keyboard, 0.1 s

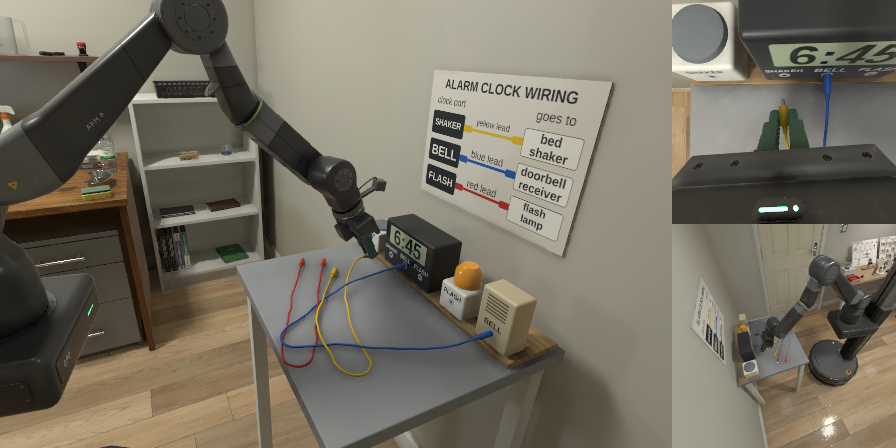R 91 428 823, 41 88 23, 50 0 -87, 11. Base. Camera 489, 1 40 92, 100 -2 0

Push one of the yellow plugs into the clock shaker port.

> d7 f3 w3 e1 x11
